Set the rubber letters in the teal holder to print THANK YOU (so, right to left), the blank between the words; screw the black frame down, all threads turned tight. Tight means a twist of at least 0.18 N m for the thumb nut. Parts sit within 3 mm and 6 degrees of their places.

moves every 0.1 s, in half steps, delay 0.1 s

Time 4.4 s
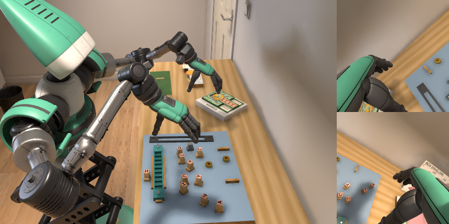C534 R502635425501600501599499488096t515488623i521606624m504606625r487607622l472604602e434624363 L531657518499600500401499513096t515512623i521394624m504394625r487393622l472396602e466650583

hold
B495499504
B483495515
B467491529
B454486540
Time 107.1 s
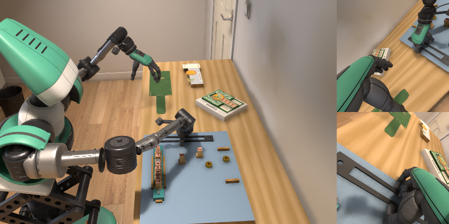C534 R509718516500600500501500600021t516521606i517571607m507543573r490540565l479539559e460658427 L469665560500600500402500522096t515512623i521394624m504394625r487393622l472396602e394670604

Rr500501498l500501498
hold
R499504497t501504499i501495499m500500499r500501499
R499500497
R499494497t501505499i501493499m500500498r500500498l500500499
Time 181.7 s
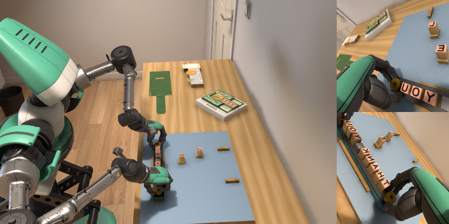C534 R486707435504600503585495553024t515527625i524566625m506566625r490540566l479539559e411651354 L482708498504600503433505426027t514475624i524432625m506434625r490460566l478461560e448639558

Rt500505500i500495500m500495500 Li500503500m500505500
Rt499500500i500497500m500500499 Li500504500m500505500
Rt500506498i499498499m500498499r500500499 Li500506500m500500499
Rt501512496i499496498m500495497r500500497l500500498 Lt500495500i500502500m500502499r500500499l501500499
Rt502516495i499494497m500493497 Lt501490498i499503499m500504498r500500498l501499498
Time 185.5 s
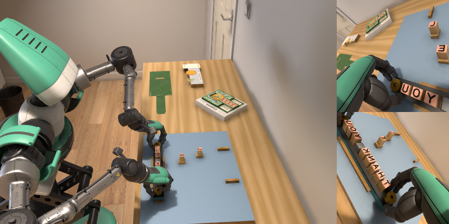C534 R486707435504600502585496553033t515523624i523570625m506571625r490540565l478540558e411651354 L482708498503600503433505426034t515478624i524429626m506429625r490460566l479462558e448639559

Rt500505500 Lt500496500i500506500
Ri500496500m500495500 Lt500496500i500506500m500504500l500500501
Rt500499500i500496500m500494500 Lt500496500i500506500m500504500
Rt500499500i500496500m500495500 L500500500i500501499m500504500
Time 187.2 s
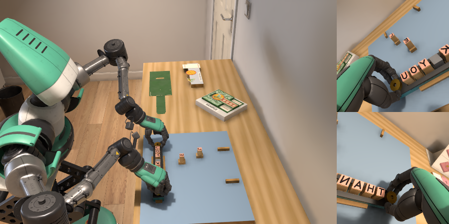C534 R486707435504600499592496460020t514528624i524563625m506563625r491540559l479540553e431645366 L482708498504600500401504514020t515471624i523435626m506438625r490460559l479460554e434639582

R497498501499578502500 L499500497498576499500t501488497i499507498l500499498
R497500501499544502500 L499500497498542499500t502486496m500507497
Rr500501499l500501499 L499500497500516500500i499506498r499499499l500499499
R497500501499502502500 Lr499499499l500499499
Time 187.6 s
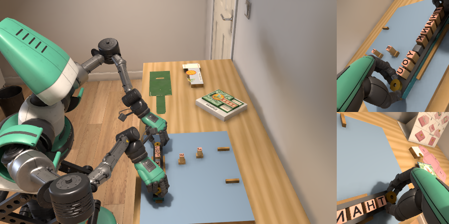C534 R486707435504600498572496431020t514528624i524563625m506563626r490541558l479541552e439643373 L482708498505600498412505547019t515472624i523436625m506439625r490459557l479459552e428641588

Lt501486496
Rr500501499 L500500500500500500500
Lr500499499
hold
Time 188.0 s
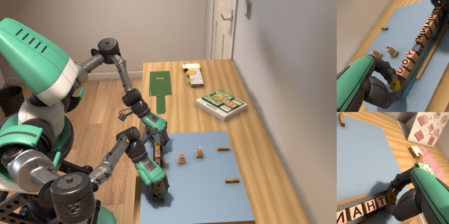C534 R486707435503600497572496431020t514528624i524563625m506563626r490542556l478542551e440643374 L483708498504600498412505548019t515471624i524436625m506439625r490458556l478458551e428641588

hold
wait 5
R497500501500492500500t502507499i499496499m500495498r500501500 L498500499500490500500t501492498i500504499m500503499
R497500501500478500500t500501500i500499500m500499500r500501500 L497500498498478499500t500499500i500501500m500501500
R497500501500452500500t500499500i500501500m500501500r500499500 L497500498498454499500t500501500i500499500m500499500
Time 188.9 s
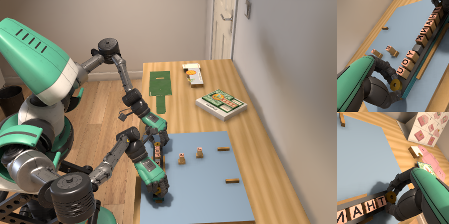C534 R486707435504600497574495433021t515528624i524564625m506563626r490542556l478542551e438643373 L483708498504600499410504544020t514472624i524436625m507438625r490458556l478458551e429641587

R497500501500430500500t499498500i500501500m500502500r500499500 L497500498499430502500t501502500i500498500m500499500e542488454
R498500499500410500500t499498500i500501500m500502500 L497500498499410502500t501502500i500497500m500498499
R501500498501398498500t499497500i500501500m500502500e404526430 L499498497498398499500t501502500i500497500m500498499e564484413
R501498498501392498500t500496500i500504499m500506499r500499502l500499501 L498498499498392499500t501504500i500496500m500494499r500501502l500501502
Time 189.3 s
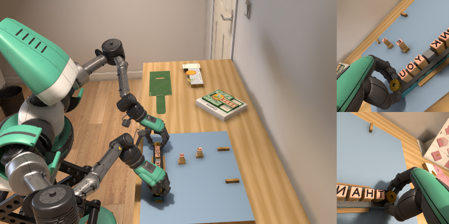C534 R486707435503600498595496469025t515527624i524567626m506566626r490542556l478542551e429646364 L482708498504600500400504505025t514474624i524434625m507435626r490458556l478458551e435639580

R500498500501394498500m500507499r500499504l500499503 L499496502500394500500t501503500m500494500r500501504l501503503e556494403
R501498498501410498500i500503500m500504500l501497504 L499498502502408501500t500502500l501502505
R504496498502432497500r500500506l501499505 L500498500502430501500m500499500r500501506l500501503e528496435
R503498499504462498500 L500500500500460500500l500500502
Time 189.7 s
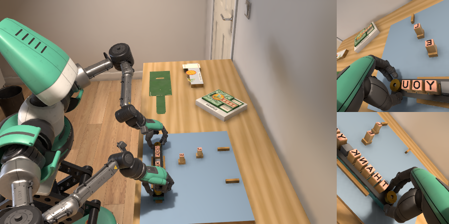C534 R486707435503600501590496543033t514523624i524570625m506572625r490540560l479539554e412651354 L482708498504600503424505435033t515477624i524430625m507429625r490459560l479461555e448639560

R502498501503484499500r500500504l500500503 L499498502500484500500r500501505l500500502
Lr500500502
R500498500r500500502l500500502 Lr500500502l500500502
hold
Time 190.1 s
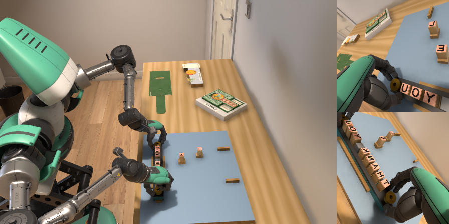C534 R486707435504600503584495553033t514523624i524570625m506571626r490540565l479539558e411652354 L482708498503600503433504426033t515477624i524430625m507429625r490460565l478461557e448638558

Rt501504500i500495500m501494500 Lt500495500i500504500m500504500l501500502
hold
Rt500504500i500495500m500494499 Li500504500m500504500
Rt500503500i500495500m500494499 Lt500496500i500504500m500504500
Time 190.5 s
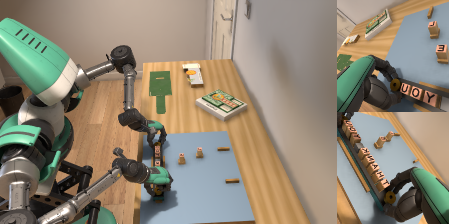C534 R486707435504600503585495553025t515526624i524566625m507566626r490541566l479539559e411652354 L482708498503600503433504426026t515473624i524433625m507432625r490460566l479461559e448638558

Rt500503500i500495500m500495500 Lt500496500i500504500m500504500
Rt500498500i500497500m500501500 Lt500501500i499500500m500505500
Rt500504499i499498499m500499499 L500500500t500497499i499502499m500501499
Rt501511498i499496499m499496498r500500497l500500498 Lt501491498i499504499m499503499r500500498l500500499
Rt501511498l501500497 Lt501489497i500505499m499503498r500500497l500500497
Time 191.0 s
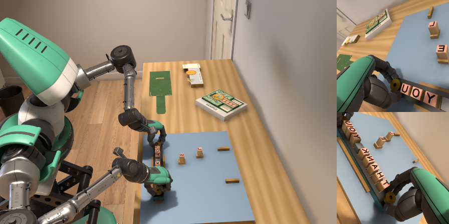C534 R486707435504600503585495553023t515526624i524563626m506564625r490541566l479539559e411652354 L482708498503600503433504426023t515473624i524434625m507435625r490460566l479461559e448638558

Rt501508498i499497499m500497499
R499500502500516500500t501508498i499496498m500496498r500500497l501501498 L500500500501516498500t500490498i499505499m500504499r500500497l501499497
R497500501499544502500i499495498l500500498 L500500500501544498500t500490498i499506499m500505499r500500497l501499498e484490532
R497500501499574502500r500500497l500500498 L500498500500572500500l501499498
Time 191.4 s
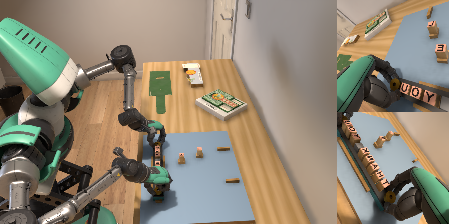C534 R486707435503600503586496550021t515528624i524564625m506564625r491540563l479540556e411652354 L482708498503600503430505429021t515471624i524435625m506435625r490460563l479461556e448638559

R496500502499594502500t501508498r499500497l500500498 L499500502502594501500t500489497i499506498m500505498r500500497l500500498e455492583
R498500503500606500500t501510497i499494498m500494498l500501498e586466547 L499500502503606499500t500487497i499507498m500506498l500500498
R498500503499612502500t502512497i499493498r500501497l500501498 L499500502501612498500t500487496m500507497r500499497l500500498
R499498502499608502500t503511497m500493498l500501498 L499500502500608500500l500499498e432516589
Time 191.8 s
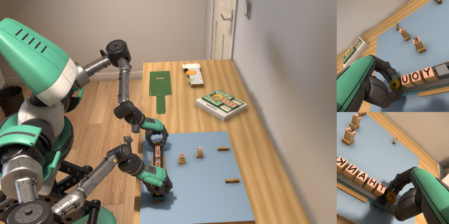C534 R486707435504600501600496493020t514529624i524564625m506564625r490540559l479540554e422648359 L482708498504600502402505480020t515471624i524436625m506435625r490460560l479460554e440637573

R499500502499596502500r500501498 L497502501500596500500r500499498
R497500501497570501500r500501499l500501499e562486562 L498500499501570498500r500499498l500499499
R497498501497536501500l500501499 L500500500498536499500
R497498501499512502500
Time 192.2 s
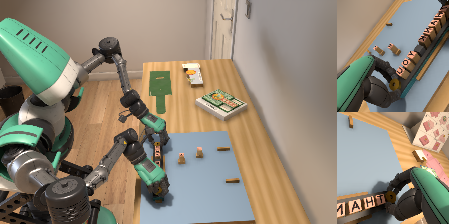C534 R486707435504600497573495432020t514529624i524564625m506564625r490542557l478541551e439643374 L482708498505600499411505546020t515471624i524436625m506435625r490459557l478459551e428640588

Rr499501499 L498500499r499498499
L498500499500500500500
Rt502509498i499494499m500495498 Lt501489497i499505498m500505498
R499500502500492500500t501503499i499498499m500498499r501500500 L498500499500492500500t500496499i500502499m500502499r500501500
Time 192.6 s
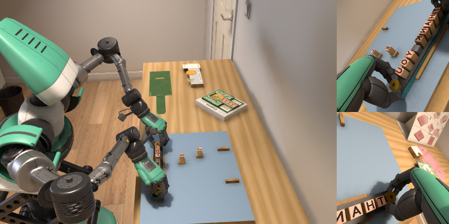C534 R486707435503600497572496431020t515529624i524564625m506564625r490543556l478542551e440643374 L482708498504600498412505547020t515470624i524436625m506435625r490457556l478458551e428640588

R497500501500480500500t500499500i500501500m500501500 L498500499500480500500t500501500i500499500m500499500r501501500
R497500501500456500500t500499500i500501500m500501500 L498500499500458500500t500501500i500499500m500499500
R500500500500432500500t500498500i500501500m500502500 L498500499500434500500t501502500i500498500m500499500e539488459
R500498500500412500500t500497500i500502500m500502500 L498498499497412501500t501502500i500497500m500498500
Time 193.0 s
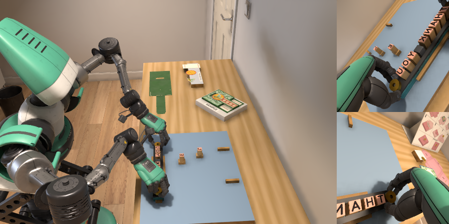C534 R486707435503600497581496442023t515528624i524566625m506566625r491542556l478542551e437643371 L482708498504600499406504535023t514472624i524435625m506434625r491458556l478458551e430640586

R499498497501400498500t499496500i500504500m500503500e404526430 L500498500498398499500t500504500i500495500m500496500r500501501l500500501e562480416
R499498497501394498500i500503500 L500498500498392499500t500504500r499500503l501502503
R501498498501394498500i500503500m500503500r499499502l500499501 L500498500500394500500r499501503l500502505e557492401
R504500498501408498500r499498506l501498505 L500500500499408502500r500501507l500501504
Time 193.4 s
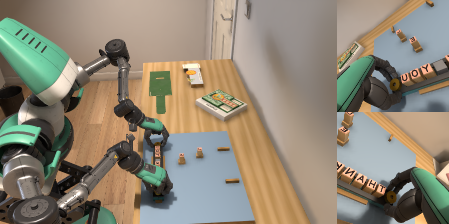C534 R485707435503600500599497512030t515524624i524569625m506569625r491542556l478542551e417650356 L482708498505600501408505461032t515476624i524429625m506429625r490458558l479460553e444637567

R506498499502428497500r499499505l500498504 L502498501502428501500r500501505
R503498499504458498500t500499501r500499503l501498506 L500498500502458501500r500500504l500500502
R500498500503482499500r500500502 L497500501502482501500r500500502
Rr500500502l501500504 L499498502500496500500r500500502l500500502
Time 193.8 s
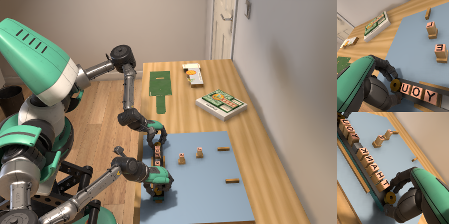C534 R486707435503600503585496553033t514523624i524570625m506571625r490541562l479539557e411652354 L482708498503600504432505426033t515477624i524429625m506429625r490460564l478460557e448638558

Rr500500502l500500502 Lr500500502
Rr500500502 Ll501500501
Rt501506500i499495500m500495500r500500503 Lt500496500i499505500m500505500l501501501
hold
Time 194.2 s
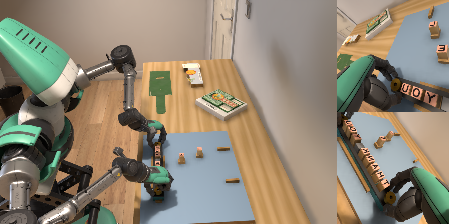C534 R486707435503600503585496553033t514523625i524570625m506571625r490541564l479539559e411652354 L482708498503600504433505426033t515477624i524429625m506429625r490460566l478460559e448638558

Rt500506500i500495500m500495500 Lt500496500i500505500m500505500
Rt500500499i500495500m500495500 L500500500t500497500i500505500m500505500
Ri500495500m500495500 Lt500497500i500505500m500505500
Ri500499500m500498500 Lt500501500i500500499m500505500
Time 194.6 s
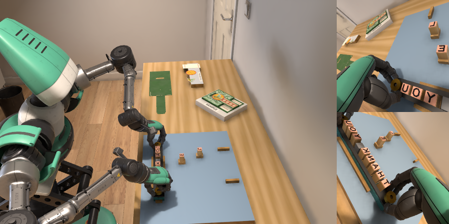C534 R486707435503600503585496553024t515525625i524565626m506564626r490541566l478539559e411652354 L482708498504600504433505426022t515473624i524435626m506436625r490460566l479461559e448638558

Rt501507499i500498499m500499499r500500499 Li500501500m500501500
Rt501513498i499496498m500497498r500500497l500501498 Lt501494499i500504499m500502499r500500499
Rt502517496i499493497m500495497l501500497 Lt501489498i499507499m500505498r500500497l500500498
Ri499493498r500500497l501501497 Ll501500497
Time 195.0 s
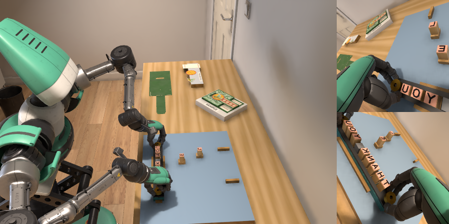C534 R486707435503600503585496553021t515528624i524563625m506563625r490541564l478539558e411652354 L482708498503600504433505426021t515472624i524436626m506437626r490460566l479461559e448638558

R500500500500510500500m500494498r500500497l501501498 L498500499500510500500m500506498r500500497
R499498502500528500500r500500497l501501498 L498500499500530500500i499507498r500500497l501499497
R499498502500550500500r500500497l500500498e521486509 L500500500500550500500t501491498r500500497e479486539
R498498503500568500500r500500497l500500498 L500500500500568500500t501489498i499508498r500500497l500500498
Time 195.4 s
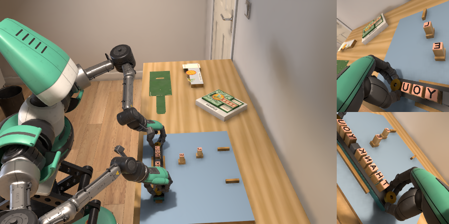C534 R486707435503600502593496537020t514529624i524563625m506563625r490541561l479540555e413651354 L482708498504600503421505439019t515471624i524436626m506438625r490460561l479460555e446637562

R497498501500580500500 L500500500500580500500t501488497m500506497r500500497l500500498
R498500503499584502500r500501497l500501498 L500500500501584498500l500500498
R499500502499586502500e580470550 L500500500501584498500t501486496i499509497m500507497r500499497l500499498e452504576
R499498502499586502500 L500500500501584498500
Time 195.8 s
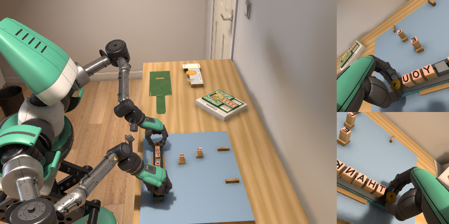C534 R486707435504600500598496482020t513529624i524563625m506563625r490541557l478541552e425647361 L482708498505600501401505491019t515471624i524436626m506438625r491460558l479460553e438637577

R497498501500584500500t504513497r500501499l500501498 L498500499502582501500l500499499
R499500502499580502500e573482564 L498502499502580501500r499499499l500499499e452514552
R497500501499566502500 L500500500500564500500
R497498501499538502500t504513497i498492498r499501499 L498500499498536499500
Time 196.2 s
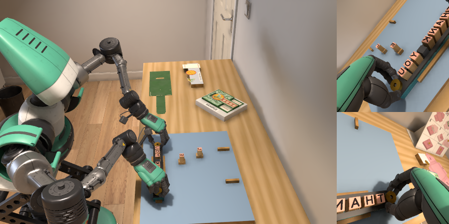C534 R486707435503600498576496435020t514529624i524564625m506563625r490542556l478542551e438643372 L482708498504600499410504543019t514471624i524437625m506438625r490458557l478459551e429639587

Lt502487496r500498499
hold
hold
L498498499500500500500
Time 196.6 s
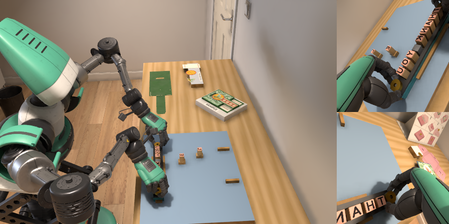C534 R486707435503600497572496431020t515529624i523564626m506563625r490543556l478542550e440643374 L482708498504600498412505548019t515471624i524437625m506439625r490457556l478459551e428640588

hold
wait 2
R499500502500490500500t502509498i499494498m500495498 L498500499500490500500t501491498i499505499m500504499
R499500502500478500500t500502500i500499500m500499500 L498500499500478500500t500498500i500501500m500501500
R497500501500454500500t500499500i500501500m500501500 L497500498500454500500t500501500i500499500m500499500
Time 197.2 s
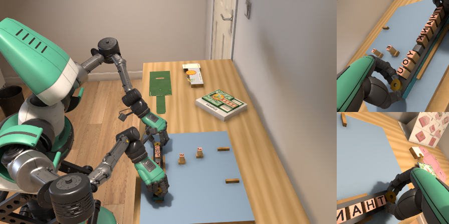C534 R486707435503600497576496435021t515529624i524565626m506564625r490543556l478542550e438643372 L482708498504600498409505542020t514472624i524436626m507438626r490457556l478459551e428640587

R497500501501430498500t499498500i500501500m500502500 L497500498500430500500t501501500i500499500e542486454
R500500500501410498500t500498500i500501500m500502500 L497500498497408501500t501502500i500498500m500499499
R500500500501398498500t500497500i500502500m500502500e405524433 L498498499498396499500t501502500i500497500m500499499e566484414
R500498500499394497500t500495500i500505500m500505500r500499502l500499501 L500500500500390500500t500505500i500494500m500494499r500501502l500501502
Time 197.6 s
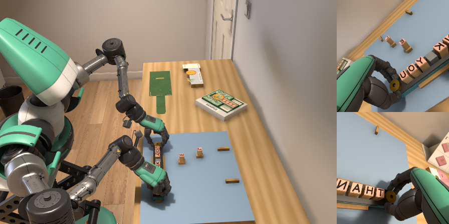C534 R486707435503600499599497487025t515527624i524567626m506566625r490543556l478542550e424647361 L482708498504600500401504487025t514474624i525434626m507434626r490457556l478459551e438638576

R500496500501396498500t500496500i500504500m500506500r501497503l501498505 L500498500500392500500t501503500m500494499r500504503l501503503e559496398
R502498497501410498500m500504500r500498506l500498504 L500498500500408500500i499497500r500501505l500502505
R504498498502430497500m500501500r500499504l501498506 L500496500501428498500m500499500r500501503
R503498499502460497500i500500499 L499496502501458498500r500499505l500500502
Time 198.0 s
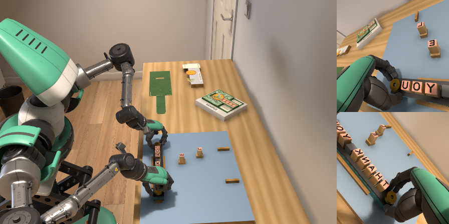C534 R486707435503600501590497543034t515523624i524571626m506572626r490540560l478540555e414651355 L482708498503600502424504435033t515477624i524429626m507428625r490459560l478461555e446638563

Rr500500502l501500504 L499498502l501500502
R500498500r500500502l500500502 L499498502500496500500
Rr500500502l500500502 L500500500r500500502l501500502
Rr500500502 Ll500500502
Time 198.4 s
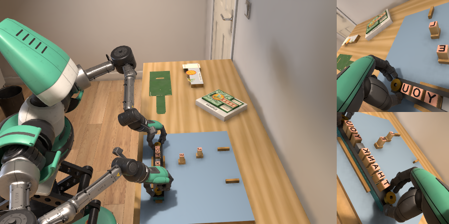C534 R486707435504600503585495553033t515523624i524571625m506571626r490540564l478539559e411652354 L482708498503600503433505426033t515477624i524429626m507429625r490459564l479461558e448639559

Rt500505500i500496500m500495500r500500503 Lt500495500i500506500m500504500r500501502l500500502
Rr500500502
Rt500505500i500496500m500494500 Li500506500m500505500
Rt500505500i500496500m500494500 Lt500496500i500504500m500505500
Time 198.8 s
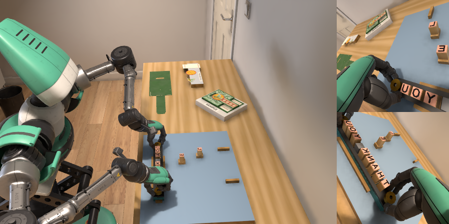C534 R486707435504600503585495553025t515527625i524567625m506566626r490540566l478539560e411652354 L482708498503600503433505426025t515473624i524434626m507433625r490460566l479461560e448639559

Rt500499500i500496501m500494500 Lt500496500i500501499
Ri500496500m500499499 Lt500501500m500505500
Rt500499500i500495500m500500499 Lt500499500i500504499m499500500
Rt500502499i500498499m500498499 Lt501488497i499509498m499505498r500500499l500500499
Rt501513497i499494498m500492498r500500499l501500499 Lt502478493i498513497m499508496r500500497l501500497
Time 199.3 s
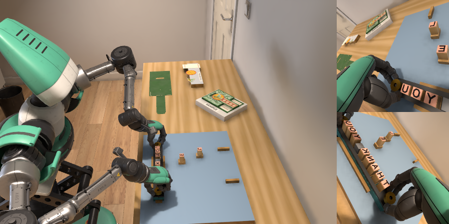C534 R486707435504600503585495553023t515526625i524563626m506564625r490540566l478539560e411652354 L482708498503600503433505426021t515472625i524435625m506437625r490460566l479461559e448639559

Rt502522494i498490497m499488496r500500497l501500497 Lt502478493
R498500499500512500500t502522493i498489496m499488495 L500498500500512500500i498513496m500507497r500500497l501499497
R497500501499532502500r500500497l501500497 L500498500500532500500t502479493m500508497r500500497l501500497
R497500501499548502500r500500497l501500497 L500498500501548498500t502478493i498514496l500500498e481490536
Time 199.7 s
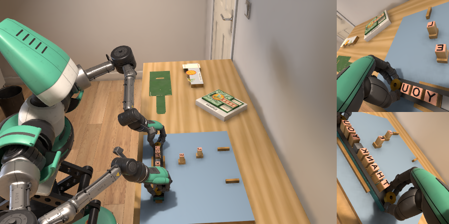C534 R486707435504600502589496545019t515529624i524562625m506563625r490540563l479539557e412652354 L482708498504600503426505433019t515470624i524436626m506438624r490460562l479461556e447639561

R499498502500554500500t502520494 L499498502501554498500t502478492r500500497l500500498
R497498501500554500500t503523492i498489496m500487494r500500497l500500498e532482514 L499498502502556501500t502477492r500500497l500500498
R497498501500554500500t504526491i498487496m500486494r500501497l500500498 L498500499502556501500i497515495m500509496l500499498
R497500501500554500500t505529489i497486495m500484493l500500498 L500500500500554500500t501476491i497516495r500499497l500499498e469496551
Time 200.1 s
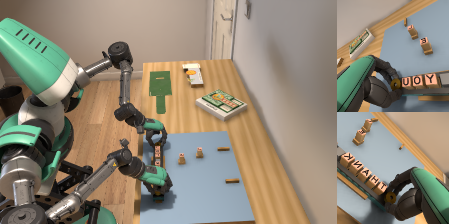C534 R486707435504600501599496514019t514529624i524562625m506563625r490540560l479539554e416650356 L482708498504600502408505460018t516470624i525435626m506438625r491460559l479461553e444638567

R498500503500556500500i497486495r500501498l500501498 L499500502500554500500t501475491m500510496
R498498503499550502500r500501498e551480531 L499498502500548500500t501472489i497518494m500511495l500499499
R498498503501540503500 L500500500501540498500r499499499l500499499
R496500502501530503500 L498500499500532500500
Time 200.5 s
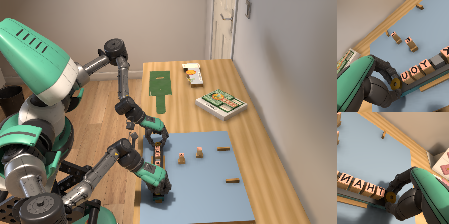C534 R486707435505600499598495478018t513529624i524561625m507563626r490541557l479540552e425647361 L482708498504600501400504494018t517470624i525436626m506439624r491459557l479459551e438638577

R497500501499526502500t507528489m498483492r499501499l500501499 L498500499500528500500r499499499l500499499
R497500501499526502500 L500500500500526500500
R496500502499528502500 L500500500500526500500
R497498501500528500500e525488521 L498500499500526500500
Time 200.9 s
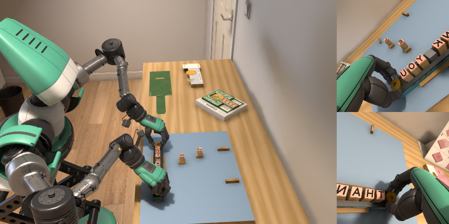C534 R486707435504600498591495458018t512530624i524562625m505563626r490542556l478541551e432645366 L482708498505600500401505516018t517470624i525436626m506439624r490458556l478458550e433639583

R497498501499528502500t508527490r500501499l500501500 L498500499500528500500e482502520
R497498501501526503500 L498500499500528500500t498472489r500499500
R497498501501526503500 L498500499500528500500
R497500501502528501500 L499500497500528500500
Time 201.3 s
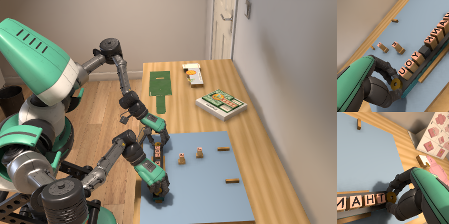C534 R486707435504600498581496442018t512530624i524562625m505563626r490543556l478542551e437643371 L483708498504600499406505534017t518470624i525436626m506439624r490457556l478458550e430640586

R497500501500528500500 L499500497500528500500
R499498502499522502500 L498500499500522500500
Lt497472489m500510496
hold
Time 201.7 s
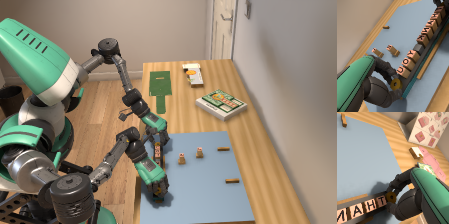C534 R486707435503600497572495431018t513530624i524562625m505563625r490543556l478542551e440643374 L483708498504600498412505547017t518470624i525436626m506439624r490457556l478458550e428641588

Rt509527490i497485495m500483492
Lt496472489
Rt507521493i498488496m500487494 Lt497479493i497513496m500507497
Rt502507498i499496498m500495498 Lt498493498i499505499m500503499
Rt500499500i500501500m500501500 Lt500501500i500499500m500499500
R497500501t500499500i500501500m500501500 Lt500501500
Rt500498500i500502500m500502500 Lt500501500i500498500m500498500
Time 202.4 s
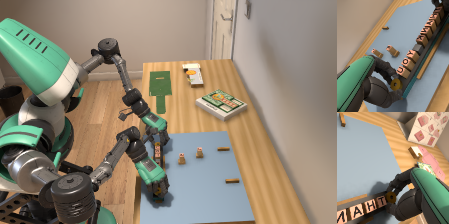C534 R486707435503600497572496431021t512528624i524563625m505565626r490543556l478542551e440643374 L483708498504600498412505547020t518472624i525434626m505438625r490457556l478458550e428641588

Rt500498500i500502500m500502500 Lt499502500i500498500m500497500
Rt501495500i499506500m500505500r500499501l500499501 Lt499505500i500494499m500493500r500501501l500501501
Ri499507500m501506499r500499502l500500503 Lt498507500i499495499m501491500r500501502l501503503
Rt502497500m501504499r500499505l500499504 Lt497507500i499497500r500502506l500501504
Ri500502500r500499504l501498506 Lt498503500i499500500m501497501r500501504l500501503
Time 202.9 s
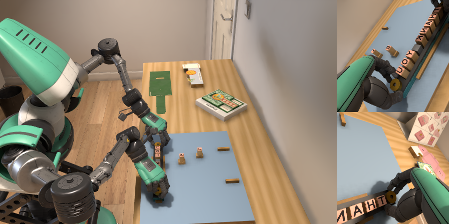C534 R486707435503600497572496431030t513524624i524569625m505570626r490542557l478541552e440643374 L482708498504600498412505547031t517476624i525429625m505431625r490458557l478459552e428641588

Rm501500500r500499507 Lt499499500l501501506
R500498500501492498500i500499500l501500502 L500498500500492500500m500501500r500502503l501501504
R500498500501478498500r500499504l501500502 L500498500500480500500r500502503l501500504e509492489
R498498499500454500500r500500502 L498500499500454500500r500501503
